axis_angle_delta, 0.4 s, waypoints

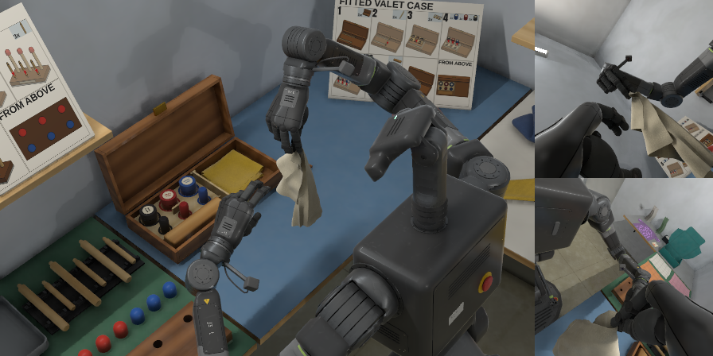R 387 -23 352, 0 0 -100, -34 94 0, 0, tips 14 48 124, 26 47 125, 7 51 128, -10 43 56, -22 41 51. L 409 72 239, 25 -90 -34, -2 35 -94, 56, tips 15 -11 124, 23 -82 126, 6 -82 126, -10 -40 66, -22 -39 60. Base. Camera -484 926 1496, 51 -51 -69, -73 -68 -5

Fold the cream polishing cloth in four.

right position: 0.0 0.0 0.0; gripper: 0.0; thumb: 0.5 2.7 -1.4; index: -0.7 -1.3 -0.6; middle: -0.3 -1.8 -1.1; ring: 0.0 0.0 0.0; little: 0.1 -0.1 0.1
left position: -1.5 -0.5 -1.0; rotation: 0.24 -0.94 -0.26 17.6; gripper: 5.5; thumb: 0.0 -0.1 0.0; index: 0.0 0.1 0.0; middle: 0.0 0.1 0.0; little: 0.1 0.0 0.0
base: 0.0 0.0 0.0
